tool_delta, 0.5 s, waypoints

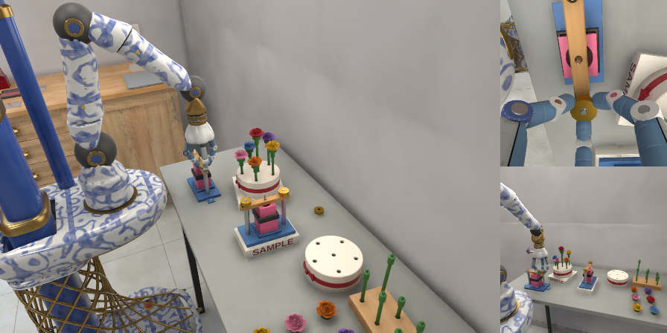R -181 606 994, 0 100 -1, 98 0 -21, 23, tips 0 -19 145, 18 9 146, -16 10 145. Base. Camera 735, -3 53 85, 100 5 0

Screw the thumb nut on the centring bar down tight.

R501501498500500580485t500519489i471488482m525485483
